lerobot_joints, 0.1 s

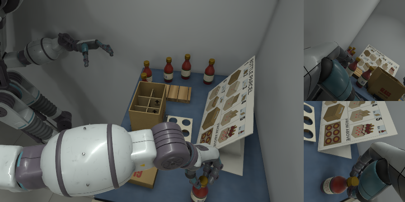R joints 55 73 -42 77 78 -50 -33, 714 -706 151, 9 -32 -94, 91 42 -6, 20, tips 22 35 153, 30 77 155, 6 73 155. L joints -19 5 0 138 66 -38 11, 407 46 144, 29 -91 -28, -94 -23 -24, 119, tips 21 13 152, 30 -130 154, 6 -130 154. Torso joints 539. Camera 528 -943 776, 11 69 -72, 98 -20 -3
{"right_j1.pos": 54.9, "right_j2.pos": 72.6, "right_j3.pos": -41.7, "right_j4.pos": 77.3, "right_j5.pos": 77.9, "right_j6.pos": -50.2, "right_j7.pos": -33.0, "right_grip.pos": 17, "right_thumb_x.pos": 21.6, "right_thumb_y.pos": 34.6, "right_thumb_z.pos": 153.3, "right_index_x.pos": 30.2, "right_index_y.pos": 77.3, "right_index_z.pos": 154.8, "right_middle_x.pos": 6.0, "right_middle_y.pos": 72.7, "right_middle_z.pos": 154.7, "left_j1.pos": -19.3, "left_j2.pos": 5.0, "left_j3.pos": 0.2, "left_j4.pos": 137.8, "left_j5.pos": 65.7, "left_j6.pos": -37.9, "left_j7.pos": 10.6, "left_grip.pos": 100, "left_thumb_x.pos": 21.4, "left_thumb_y.pos": 13.5, "left_thumb_z.pos": 151.9, "left_index_x.pos": 29.9, "left_index_y.pos": -129.6, "left_index_z.pos": 153.6, "left_middle_x.pos": 5.8, "left_middle_y.pos": -130.1, "left_middle_z.pos": 154.5, "t1.pos": 539.3}

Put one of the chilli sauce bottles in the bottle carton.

{"right_j1.pos": 55.0, "right_j2.pos": 73.0, "right_j3.pos": -41.5, "right_j4.pos": 78.0, "right_j5.pos": 77.8, "right_j6.pos": -50.6, "right_j7.pos": -32.4, "right_grip.pos": 3, "right_thumb_x.pos": 23.0, "right_thumb_y.pos": 57.0, "right_thumb_z.pos": 146.8, "right_index_x.pos": 29.2, "right_index_y.pos": 62.8, "right_index_z.pos": 149.8, "right_middle_x.pos": 6.2, "right_middle_y.pos": 64.9, "right_middle_z.pos": 151.2, "left_j1.pos": -19.4, "left_j2.pos": 5.0, "left_j3.pos": 0.2, "left_j4.pos": 137.8, "left_j5.pos": 65.8, "left_j6.pos": -37.8, "left_j7.pos": 10.6, "left_grip.pos": 100, "left_thumb_x.pos": 21.3, "left_thumb_y.pos": 13.5, "left_thumb_z.pos": 151.9, "left_index_x.pos": 29.9, "left_index_y.pos": -129.5, "left_index_z.pos": 153.6, "left_middle_x.pos": 5.8, "left_middle_y.pos": -130.1, "left_middle_z.pos": 154.5, "t1.pos": 539.3}
